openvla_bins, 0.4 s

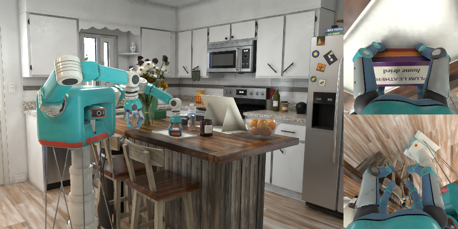R -172 46 1419, 6 95 30, -84 -11 53, 40, tips 0 -27 123, 26 0 123, 0 27 123, -26 0 123. L 26 133 2140, 0 99 11, 69 8 -72, 82, tips 0 49 123, 49 0 123, 0 -46 123, -46 0 123. Base. Camera 1340, 0 -99 -12

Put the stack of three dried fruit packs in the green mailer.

128 128 128 128 128 128 81 128 128 128 128 128 128 128 128 128 128 128 128 129 121 127 128 128 128 130 128 122 127 122 128 126 128 135 126 135 128 126 128 128 128
